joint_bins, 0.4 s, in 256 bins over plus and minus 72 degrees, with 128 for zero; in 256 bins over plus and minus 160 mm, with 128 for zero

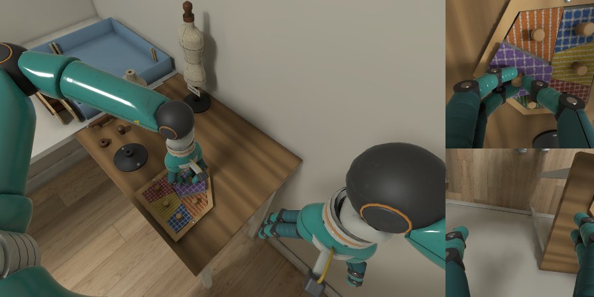R joints 134 72 -69 125 121 -96 -3, 364 -131 1006, 0 0 -100, 0 100 0, 126, tips 0 -75 146, 12 74 147, -12 74 147. L joints 122 75 -89 125 -82 78 -125, 428 174 844, 1 0 -100, -94 35 -1, 1, tips 0 10 145, 12 -11 146, -12 -7 146. Torso joints 361. Base. Camera 213 -56 1418, 49 29 -82, 53 -85 2

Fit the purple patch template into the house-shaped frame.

128 128 128 128 128 128 128 255 128 128 128 128 128 128 128 128 128 129 127 123 128 126 125 129 1 128 128 128 128 129 127 128 127 129 127 128 128 128
